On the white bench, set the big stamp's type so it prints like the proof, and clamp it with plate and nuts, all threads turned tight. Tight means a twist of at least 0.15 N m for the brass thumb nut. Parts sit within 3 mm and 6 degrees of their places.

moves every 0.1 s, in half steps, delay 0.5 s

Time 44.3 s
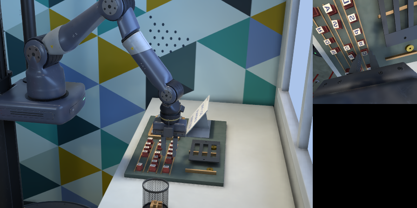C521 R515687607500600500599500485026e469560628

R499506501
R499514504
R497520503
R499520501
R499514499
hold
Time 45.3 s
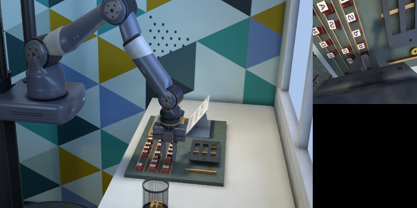C521 R515691608500600500599500485026e471563627

hold
hold
hold
R499480501
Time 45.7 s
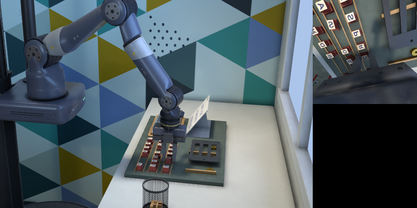C521 R515692608500600500599500486019e472564627

R499458504
R500436525
R503428554
R508446589
R510476616
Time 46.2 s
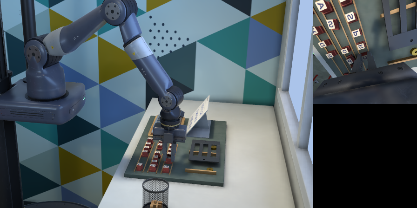C521 R515692608500600500599500486017e472564627

R511492629
R511498631
R511500629
R511498631
